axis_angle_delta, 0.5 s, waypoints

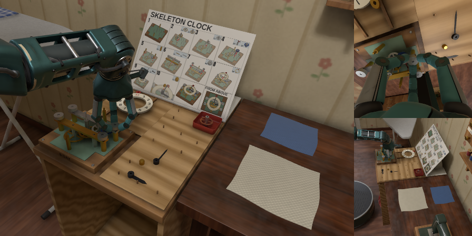R 425 142 840, -1 0 -100, -42 -91 1, 19, tips 0 -18 152, 16 9 152, -15 8 152. Base. Camera 169 -356 1263, 56 59 -58, 76 -64 9

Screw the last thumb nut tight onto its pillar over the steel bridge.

position: 0.1 0.1 0.1; rotation: -0.01 -0.03 -1.00 30.3; gripper: 0.4; thumb: 0.0 1.0 -0.5; index: -1.0 -0.8 -0.6; middle: 1.0 -1.0 -0.7
base: 0.0 0.0 0.0
